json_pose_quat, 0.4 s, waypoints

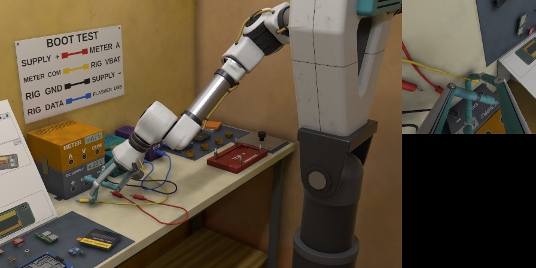R 645 22 10, 49 35 -80, 65 46 60, 34, tips 0 53 154, 8 2 200, -8 2 200. Base. Camera -296 766 646, 57 -74 -36, -79 -62 1
{"arm": {"position": [0.645, 0.022, 0.010], "rotation": [0.147, 0.436, 0.842, 0.281], "gripper": 0.034, "thumb": [0.000, 0.053, 0.154], "index": [0.008, 0.002, 0.200], "middle": [-0.008, 0.002, 0.200]}, "base": [0.000, 0.000, 0.000]}

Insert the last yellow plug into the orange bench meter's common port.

{"arm": {"position": [0.644, 0.022, 0.025], "rotation": [0.146, 0.436, 0.843, 0.280], "gripper": 0.043, "index": [-0.014, -0.003, 0.191], "middle": [0.015, -0.001, 0.191]}}
